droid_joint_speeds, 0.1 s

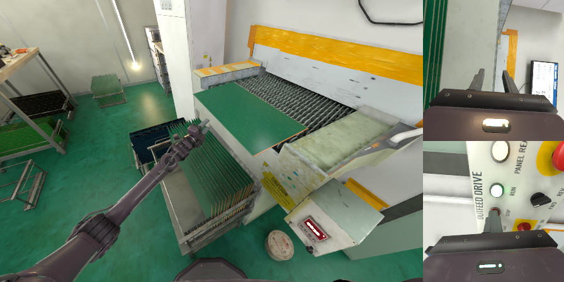R joints 133 97 -76 81 -42 -40 -28, 397 -809 1348, 60 -79 4, -9 -13 -99, 0. L joints 32 18 -42 76 -1 3 -55, 719 1 864, 82 -57 5, -2 5 100, 40. Torso joints 604. Base. Head -2 44. Camera 136 -5 1318, 71 -2 -70, -3 -100 0

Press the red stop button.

[-0.08, 0.02, -0.07, -0.04, 0.27, 0.11, -0.08, 1.00, 0.00, 0.00, 0.00, 0.00, 0.00, 0.00, 0.00, 0.63, 0.000, 0.000, 0.000, 0.00, 0.00, 0.00]
